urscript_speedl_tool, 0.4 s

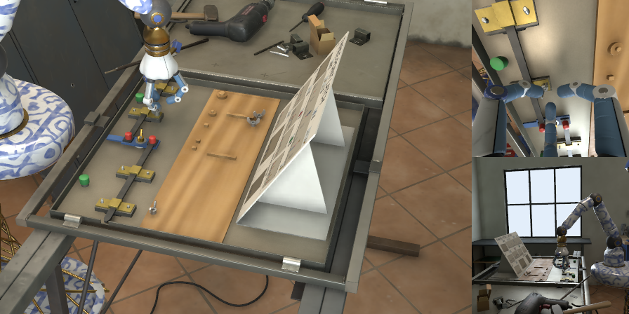R -172 1074 1624, 0 100 0, 57 0 -82, 25, tips 0 -21 132, 18 10 132, -18 11 132. Base. Camera 2024, 1 61 80, 100 -1 0

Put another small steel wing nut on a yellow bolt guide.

speedl(in_tool([0.085, 0.074, 0.001, 0.01, 0.00, -1.22]), a=5)
rq_move(210)
set_thumb([0.000, 0.000, 0.000])
set_index([0.000, 0.000, 0.000])
set_middle([0.000, 0.000, 0.000])
set_base([0.000, 0.000, 0.000])
